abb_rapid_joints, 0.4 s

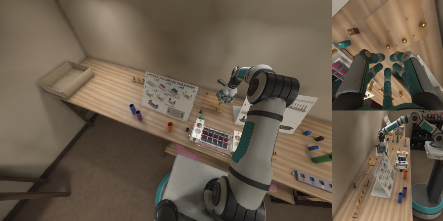R joints -1 51 74 0 55 88, 712 16 946, -1 0 -100, 6 -100 0, 28, tips 0 -24 146, 20 -7 145, 12 17 145, -12 17 145, -20 -6 145. Torso joints 742. Base. Camera 10 213 1676, 52 20 -83, 36 -93 0
MoveAbsJ [-1.3,51.0,74.3,0.0,54.9,88.1], vmax, fine, tool0;
g_MoveTo 27.9;
Set_thumb [0.0,-24.0,145.6];
Set_index [20.5,-6.6,145.5];
Set_middle [12.3,16.9,145.3];
Set_ring [-12.4,16.9,145.4];
Set_little [-20.1,-6.2,145.5];
Set_torso [742.3];
Set_base [0.0,0.0,0.0];

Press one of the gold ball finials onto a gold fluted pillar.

MoveAbsJ [-1.3,51.7,74.2,0.0,54.0,88.2], vmax, fine, tool0;
g_MoveTo 31.3;
Set_thumb [0.0,-24.0,146.1];
Set_index [22.8,-7.8,146.4];
Set_middle [13.8,19.0,146.2];
Set_ring [-13.9,18.9,146.3];
Set_little [-22.6,-7.4,146.3];
Set_base [0.1,0.2,0.0];
